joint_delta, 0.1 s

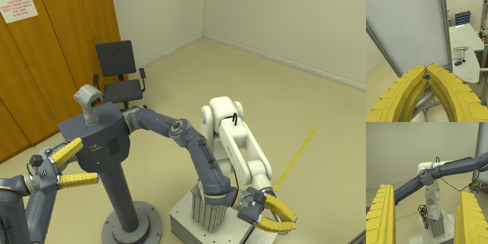R joints 83 31 -10 110 -94 91 -4, 435 -131 1575, 8 99 -8, 96 -9 -28, 110. L joints 115 6 -114 34 -148 68 44, 964 237 1481, 87 46 -19, 44 -89 -16, 0. Camera 998 -196 2173, -57 46 -68, 63 77 -1

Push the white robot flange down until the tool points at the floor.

R500499499499500500499500 L480497493499544534414500
